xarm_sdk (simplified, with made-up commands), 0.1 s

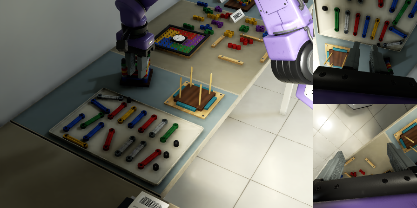R 359 8 1042, 0 0 -100, 0 100 0, 94. L 441 468 967, 0 -1 -100, 85 52 -1, 25. Base. Camera -453 886 1622, 69 -37 -62, -48 -88 0
right.set_servo_cartesian([358.5, 8.0, 1041.6, 180.0, 0.0, 180.0])
right.set_gripper_position(850)
left.set_servo_cartesian([440.7, 467.6, 966.9, -179.5, 0.3, 121.6])
left.set_gripper_position(226)
base.move(0.0, 0.0, 0.0)

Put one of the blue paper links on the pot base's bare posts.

right.set_servo_cartesian([358.7, 7.5, 1041.6, 180.0, 0.0, 180.0])
left.set_servo_cartesian([439.6, 471.7, 905.7, -179.9, 0.0, 119.1])
base.move(0.1, 0.0, 0.0)
